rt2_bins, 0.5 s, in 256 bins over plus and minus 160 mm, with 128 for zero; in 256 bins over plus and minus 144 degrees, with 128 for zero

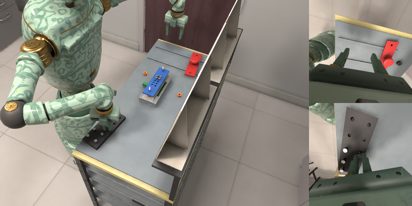R 443 -309 57, -1 1 -100, 93 36 0, 12. L 484 332 129, -1 -1 -100, 100 -1 -1, 65. Base. Camera 845 -808 984, -23 59 -77, 91 41 4

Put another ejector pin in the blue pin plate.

0 119 187 153 128 128 126 234 128 128 128 128 128 128 103 128 128 128
